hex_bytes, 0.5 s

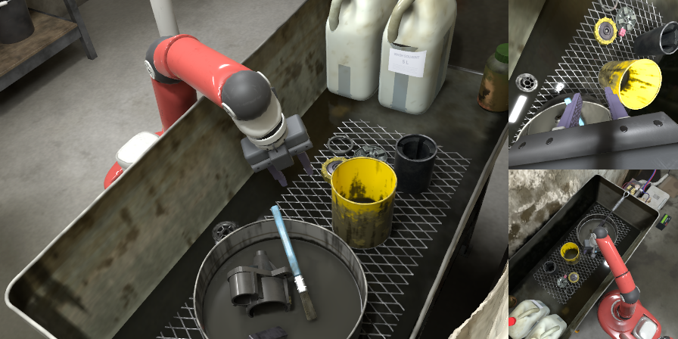R -7 678 647, 28 95 13, 94 -30 16, 42. Camera 852, -9 71 70, 99 12 0

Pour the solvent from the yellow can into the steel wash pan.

921C278048B546F5759D8
